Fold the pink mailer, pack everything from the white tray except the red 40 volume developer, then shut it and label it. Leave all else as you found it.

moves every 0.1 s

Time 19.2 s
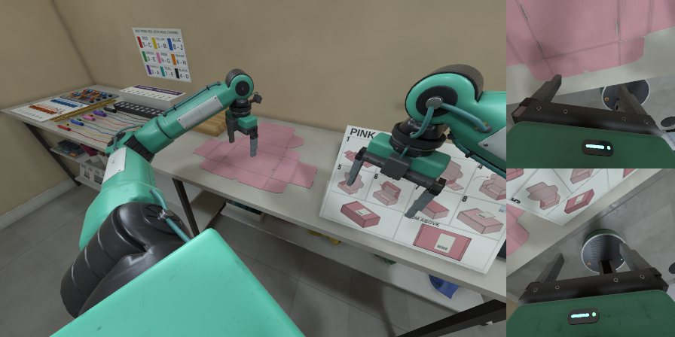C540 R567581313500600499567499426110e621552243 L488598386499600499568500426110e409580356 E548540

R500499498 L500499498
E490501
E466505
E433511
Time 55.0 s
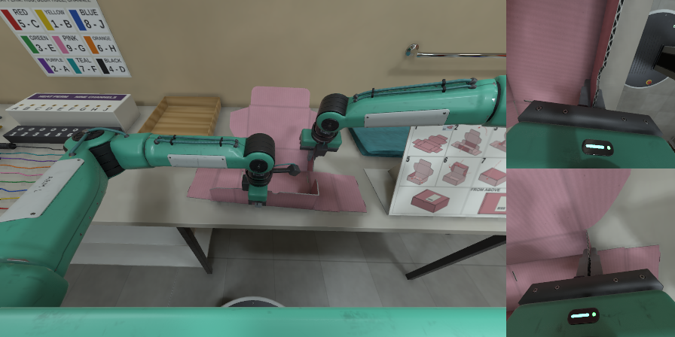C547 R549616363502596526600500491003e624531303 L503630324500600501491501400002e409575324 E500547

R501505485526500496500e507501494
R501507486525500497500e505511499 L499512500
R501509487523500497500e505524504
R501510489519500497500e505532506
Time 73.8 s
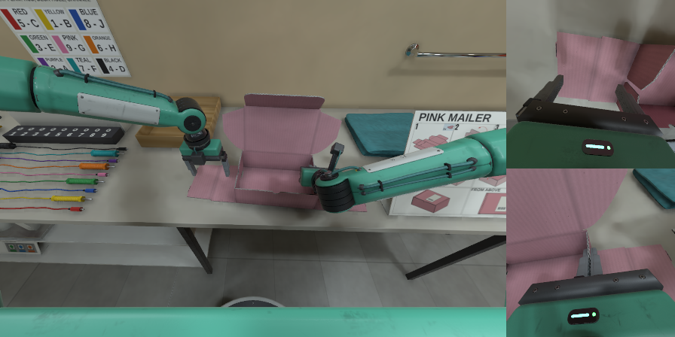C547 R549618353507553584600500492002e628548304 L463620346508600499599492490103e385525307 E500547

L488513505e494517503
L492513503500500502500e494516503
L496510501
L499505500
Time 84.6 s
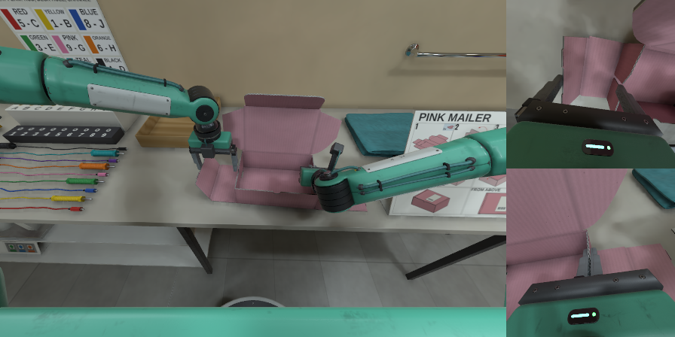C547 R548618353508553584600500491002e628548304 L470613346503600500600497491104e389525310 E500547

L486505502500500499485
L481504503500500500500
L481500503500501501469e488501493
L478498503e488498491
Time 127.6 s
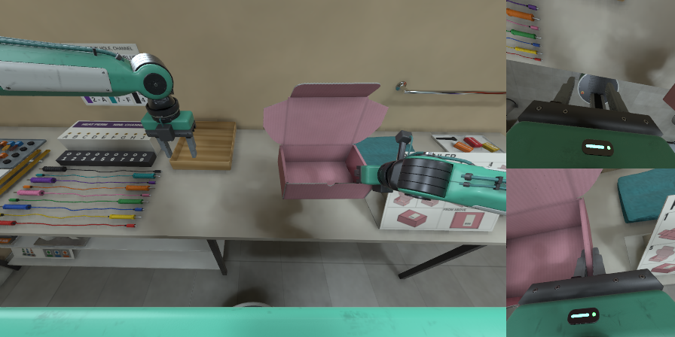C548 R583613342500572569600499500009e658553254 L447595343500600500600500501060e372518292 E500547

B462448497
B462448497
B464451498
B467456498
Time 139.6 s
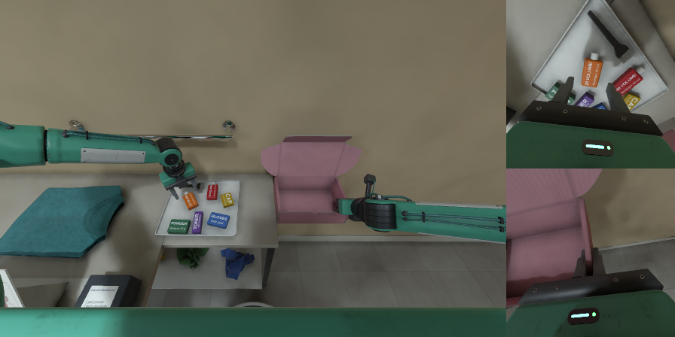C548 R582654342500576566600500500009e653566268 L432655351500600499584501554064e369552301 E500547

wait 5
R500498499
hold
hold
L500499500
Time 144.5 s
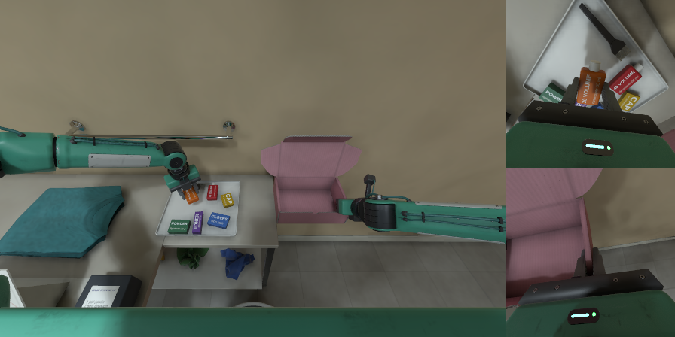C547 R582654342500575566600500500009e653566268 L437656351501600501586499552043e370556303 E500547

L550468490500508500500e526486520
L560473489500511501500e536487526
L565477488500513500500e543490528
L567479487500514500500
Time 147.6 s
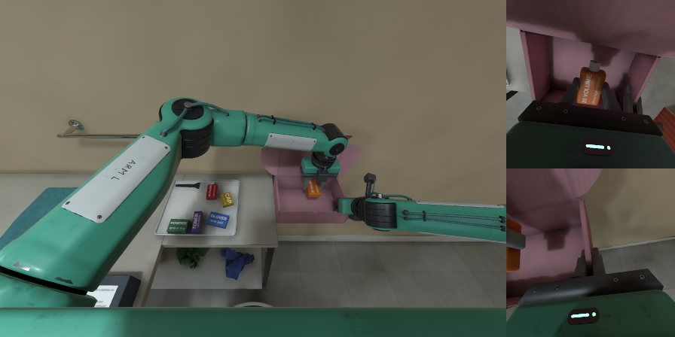C547 R581653342500576566600500500009e653566268 L551639346500600500600500500043e464559324 E500547

L499530500e505519497
L499534499e509522497
L499532499500500499500e508521497
L499528499e507520497
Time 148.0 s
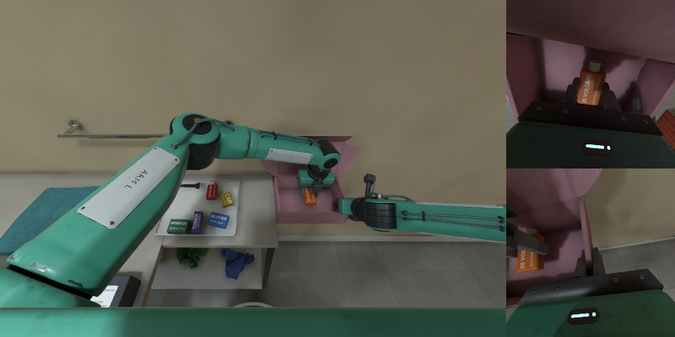C548 R581653342500576565600500500009e653566268 L551654347500600500600500500043e466567323 E500547

L499519500
L498514498
L499508498
L499502499
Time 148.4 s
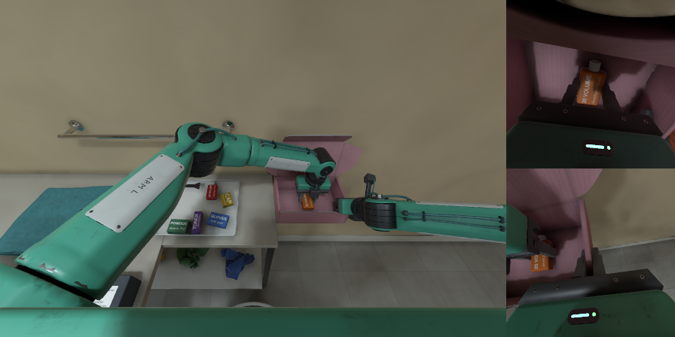C548 R581653342500576566600500500009e653566268 L551661347500600500600500500043e467572322 E500547

hold
hold
L499500499500500501514
L499500499500500501511
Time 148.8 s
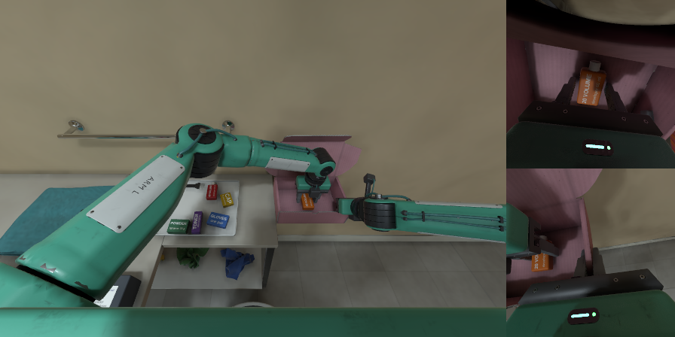C548 R581653342500576566600500500009e653566268 L551661347500600499600500500057e467572322 E500547

hold
hold
L499492499
L499480499
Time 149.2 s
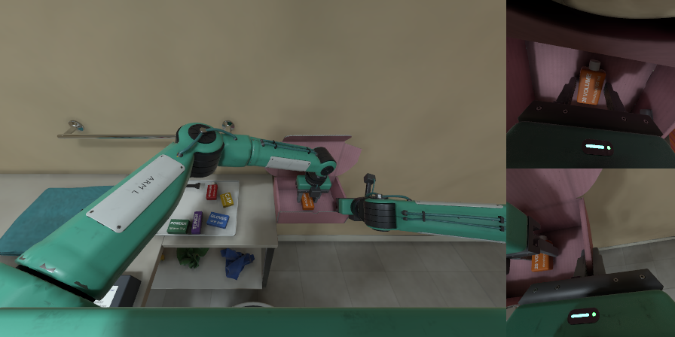C548 R581653342500576565600500500009e652566268 L551659347500600499600500500054e467572322 E500547

L499468499
L499460498e497477503
L499459499e496475502
L499463499e496479501
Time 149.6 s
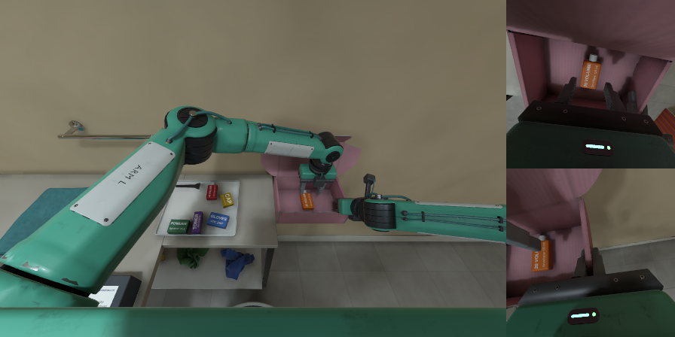C547 R581654342500576566600500500009e652566268 L551644347500600500600500500054e464563324 E500547

L495472497e493485503
L487480496e487487503
L473485494
L457486493
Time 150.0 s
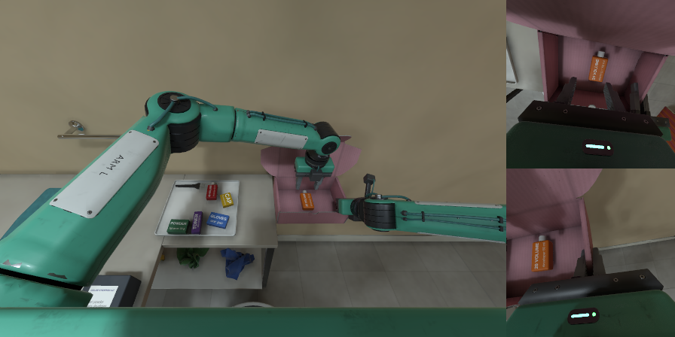C548 R581654342500576565600500500009e652566268 L546637345500600500600500500054e457556326 E500547

L442488493e445485508
L431492494500500499500e434486505
L425496495500504500503e431490501
L422499495500510500500e428492495
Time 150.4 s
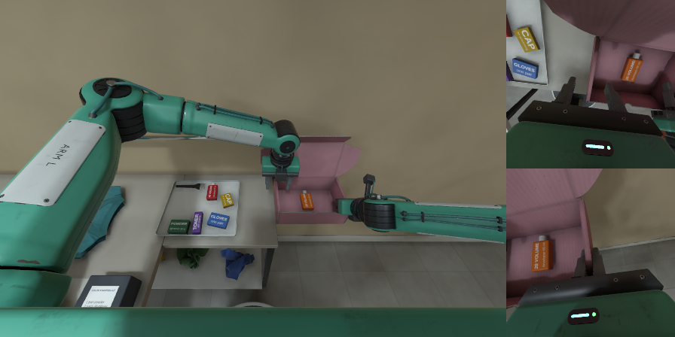C548 R582654342500576566600500500009e653566268 L515634343500600500600500496057e431550327 E500547

L422502493500519501504e430495490
L423504490500529501500e432498485
L425507487500537501504e435501481
L425512483500542501500e435503476
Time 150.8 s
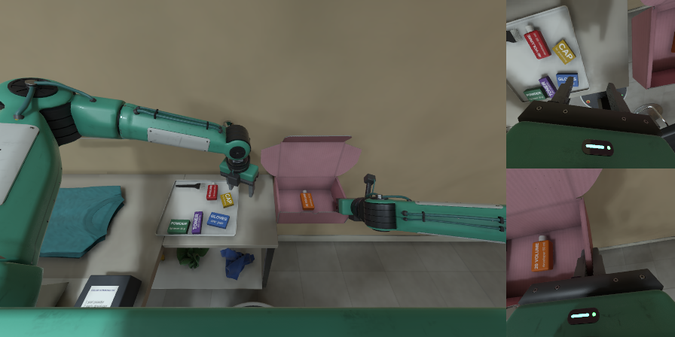C548 R582654342500576565600500500009e653566268 L488635339500600500592500460065e402548321 E500547

L426515480500545501504e436504471
L427516478500545501500e438505466
L428517478500544501500e442505462
L428518478500543501500e445506457
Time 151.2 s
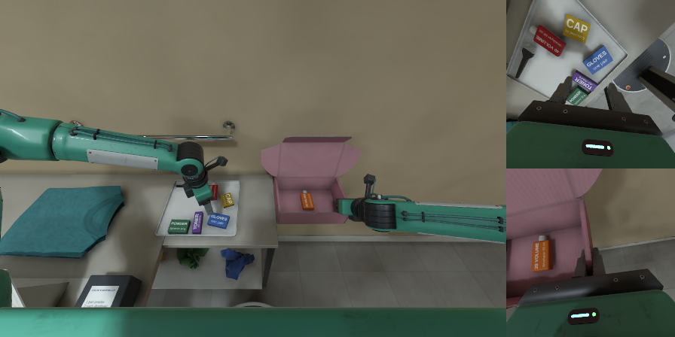C547 R582654342500576565600500500009e653566268 L454643330500600500542500409069e375549307 E500547

L432520479500540501500e449506455
L439522481500534501500
L452520485501524501503e467515463
L466516489500514501500e477518472
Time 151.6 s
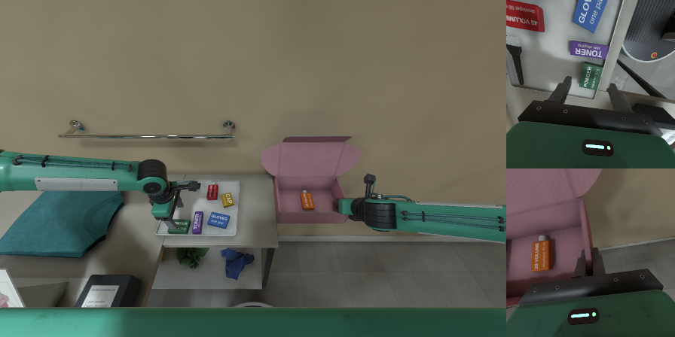C547 R582654342500576566600500500009e654566268 L431652323500600500500500400072e357554288 E500547

L481510493500507501500
L492504497
hold
hold
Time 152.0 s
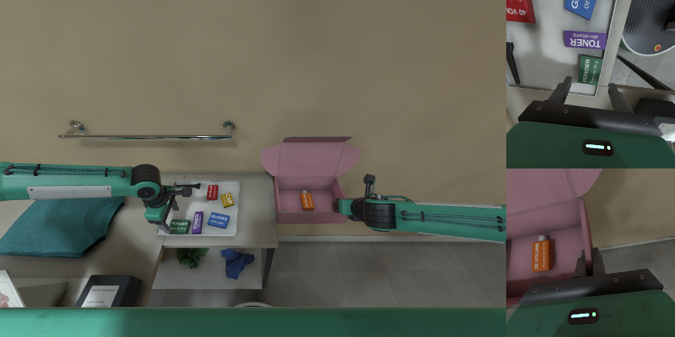C547 R582654342500576565600500500009e653566268 L427654322500600500496500400072e353557284 E500547

hold
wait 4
L501500500
hold
hold
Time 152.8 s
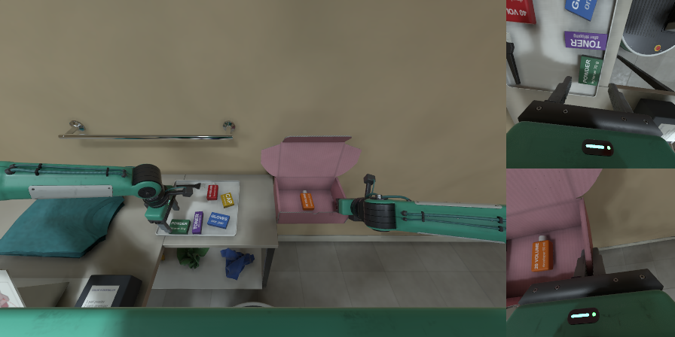C547 R582654342500576565600500500009e653566268 L428654322499600500496500400072e354557284 E500547

hold
L502506499
L504514500500499499500
L505521500
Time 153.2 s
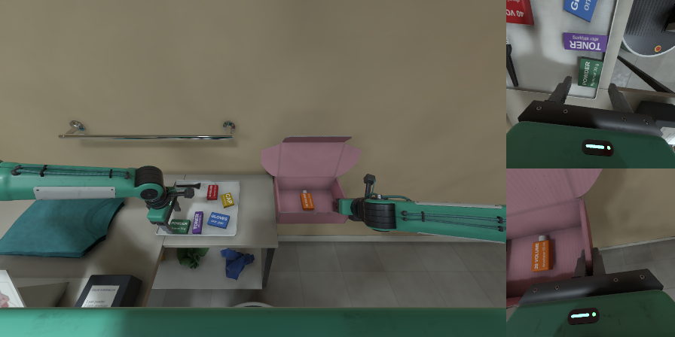C547 R582654342500576566600500500009e653566268 L429657322500600500497500400072e355558286 E500547

L505525501
L503524500
L501519499
L500512499
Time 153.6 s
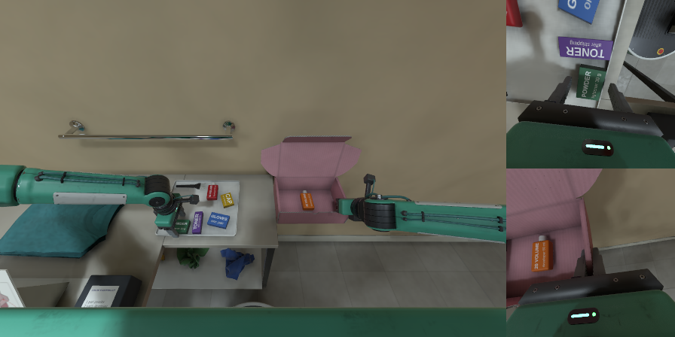C547 R582654342500576565600500500009e653566268 L430667322500600500497500400072e357563289 E500547

L500507499
L500504499
hold
hold
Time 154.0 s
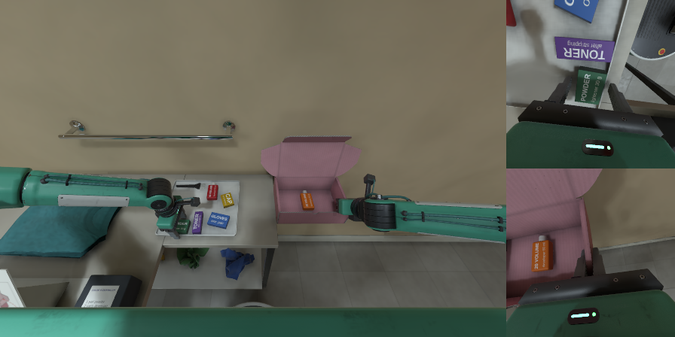C547 R582654342500576565600500500009e653566268 L430669322500600500497500400072e358564290 E500547

hold
L500499499500500500460
L500499499500500500460
L500499499500500500460
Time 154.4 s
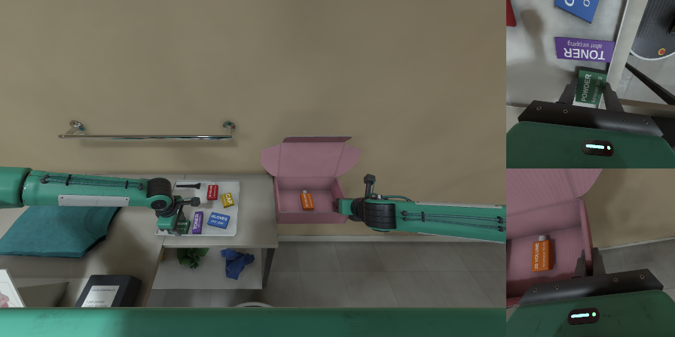C547 R582654342500576565600500500009e653566268 L430669322500600500497500400049e358564290 E500547

L499499499500500500490
L499497499500500500490
L500493499500500500490e500494501
L501486499e499490500
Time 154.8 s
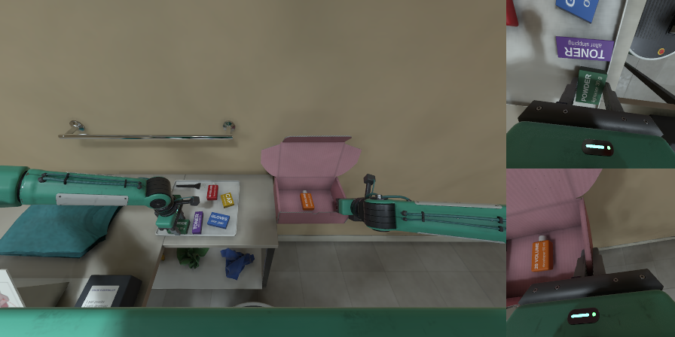C547 R582654342500576565600500500009e653566268 L430667322500600500497500400048e358563290 E500547

L502477500
L509468502500496500500
L519464504500490500500
L532465509500483500500
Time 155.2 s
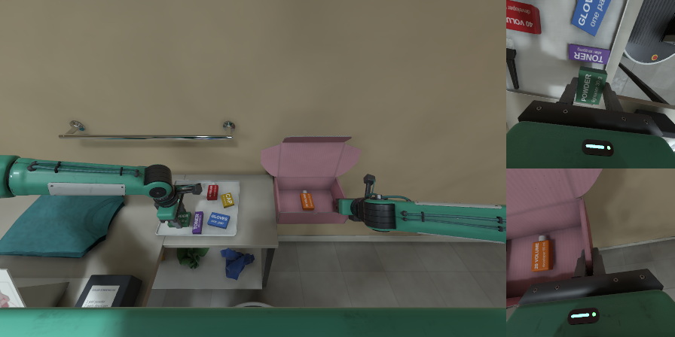C547 R582654342500576566600500500009e653566268 L436654324500600500507500400048e358559290 E500547

L546470513500475500500e531489534
L556474517499467500500e540492541
L562477518499462500500e548495543
L565479519500459499500e551498540
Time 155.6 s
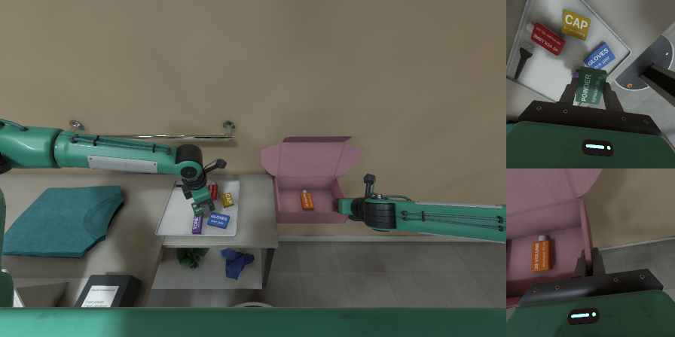C548 R582654342500576565600500500009e653566268 L459644332499600499553500415048e373555305 E500547

L565480519501458499500e555496537
L565480518500458499500e558497533
L565481517500457499500e560498529
L566486514500460499500e559501524
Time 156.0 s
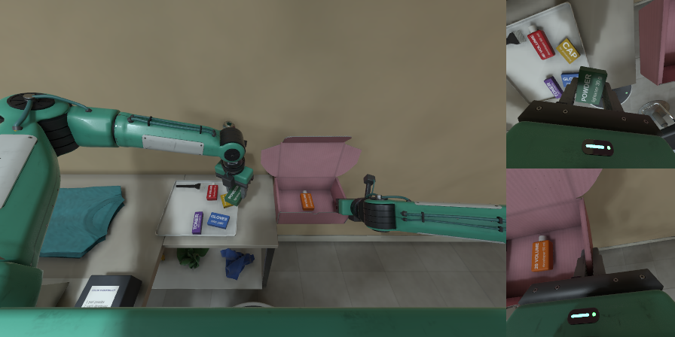C547 R582654342500576565600500500009e653566268 L487636340500600500593500462048e397553320 E500547

L567490512500465499500e564503521
L568495509500472500500e566505517
L568499507501480499500e566508512
L564504505501489499500e564511507
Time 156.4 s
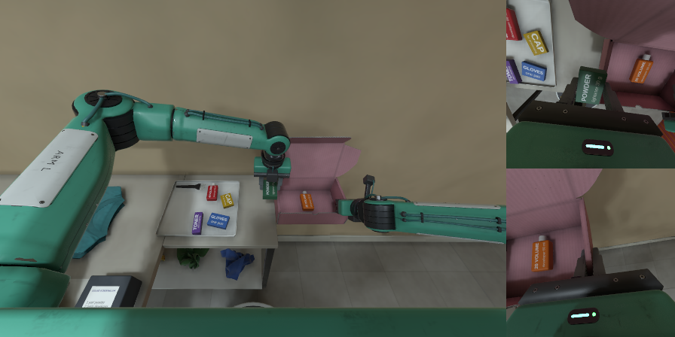C547 R582654342500576565600500500009e653566268 L516635344500600499600500498048e424555327 E500547

L556503504501495499500e558510503
L544502504e545509500
L529504502e533509499
L515503501e519506499
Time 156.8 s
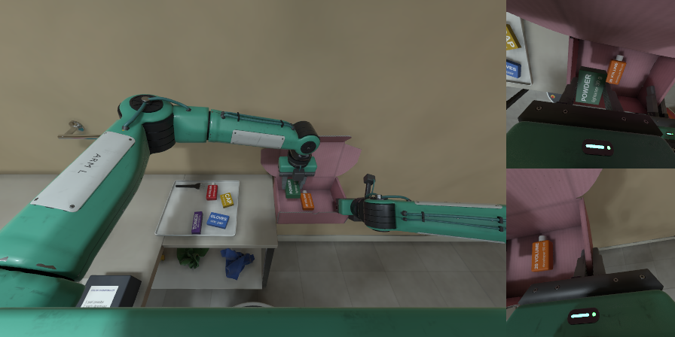C547 R581654342500576565600500500009e652566268 L532636345500600500600500501048e443558328 E500547

L505501501
hold
L498499499
hold
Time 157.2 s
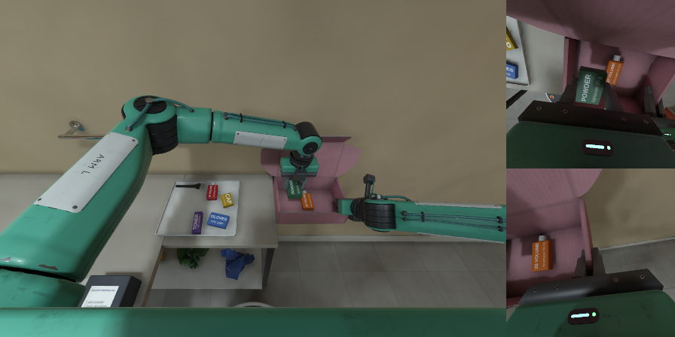C548 R581654342500576565600500500009e653566268 L534637346500600500600500500048e445559328 E500547

L499502499
L498509499
L498519498499501500500
L498527498
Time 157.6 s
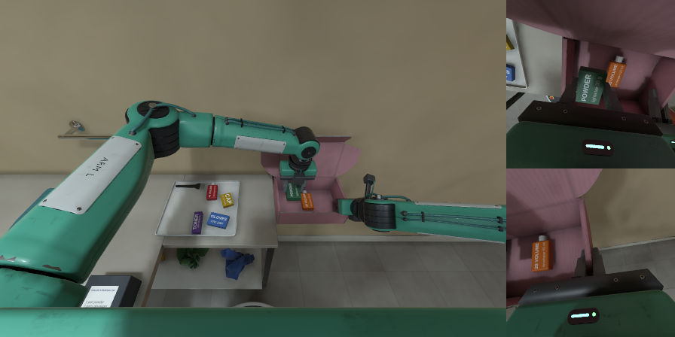C547 R582654342500576565600500500009e653566268 L534643346500600499600500500048e445561328 E500547

L499531498
L499531499501500500500e507517498
L499528499e507515498
L499523498e505515498
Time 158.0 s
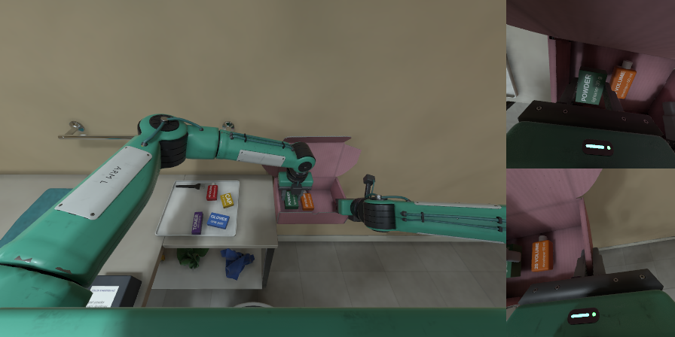C547 R581654342500576565600500500009e652566268 L534656345500600500600500499048e447569327 E500547

L499517499e503513498
L499510500e505507499
L499504499
L499500499
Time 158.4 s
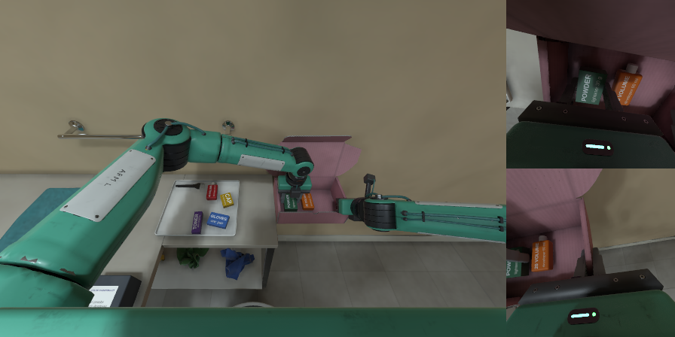C548 R582654342500576565600500500009e653566268 L534660345500600500600500499048e448571327 E500547

hold
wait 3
L498499499
hold
hold
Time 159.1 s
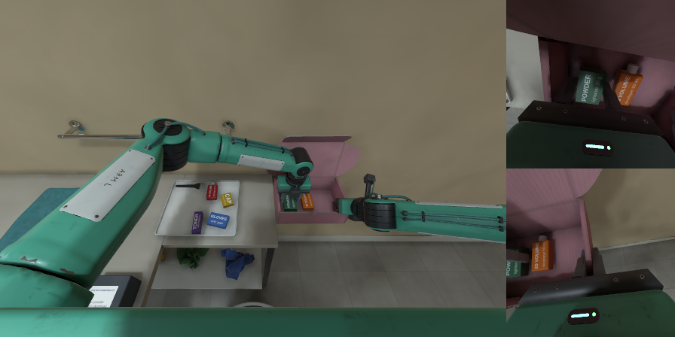C548 R582654342500576565600500500009e653566268 L534660346500600500600500499048e448571327 E500547

hold
L499499498500500500514
L499499499500500500509
L499499499
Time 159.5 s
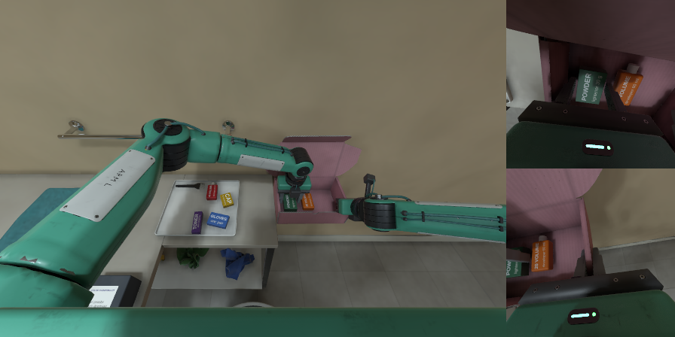C548 R582654342500576565600500500009e653566268 L534660346500600500600500499057e448571327 E500547

hold
L499493498
L499482499
L500470499
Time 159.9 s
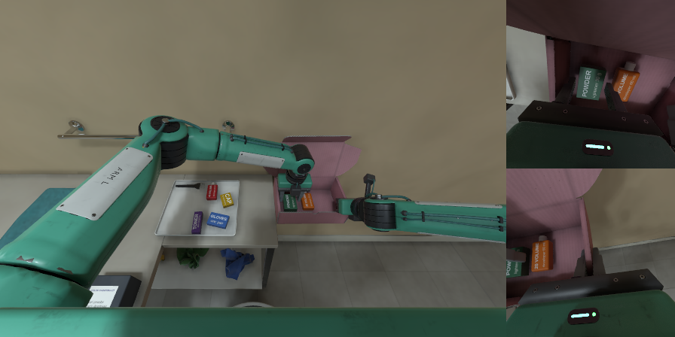C548 R581654342500576565600500500009e653566268 L534655345500600500600500499057e447570327 E500547

L501463499
L500463499e498478501
Re500500500 L500467498
L495473498
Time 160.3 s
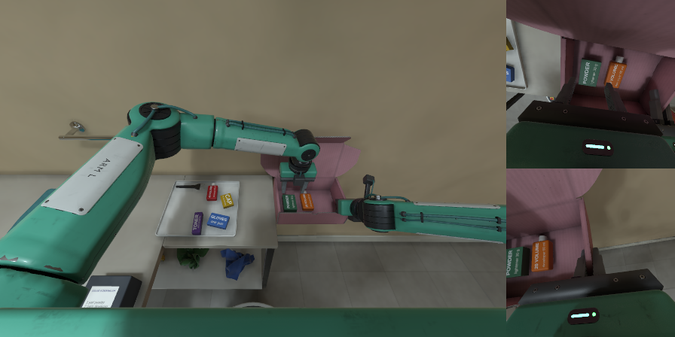C547 R581654342500576565600500500009e652565269 L534641345500600500600500499057e446561328 E500547

L488482497
L474484497e475486501
L458487495500501500500
L445488495500505500503
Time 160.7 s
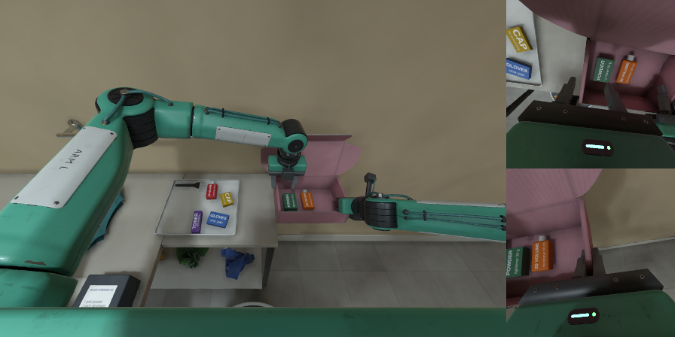C548 R581653342500576565600500500009e652565268 L524634344500600500600500499057e435555328 E500547

L439492494500512500500e445493496
L441498494500522500506e447495493
L447501494500533500500e453497491
L453505493500541501509e459501490
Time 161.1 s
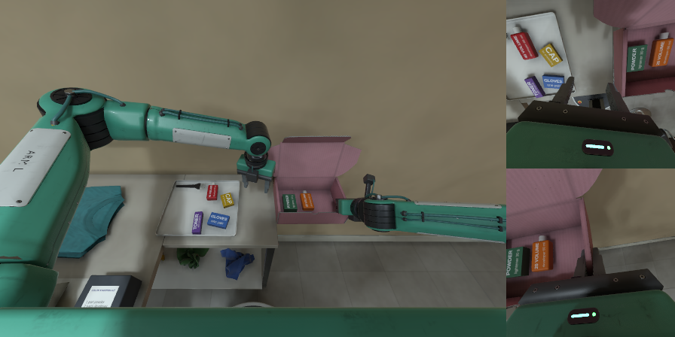C548 R582654342500576565600500500009e653566268 L498634342501600500592500462066e412553325 E500547

L457509491500545501500e462503489
L461515489500547501504e466507489
L463519486500547501500e469508489
L464522485500547501500e473510489
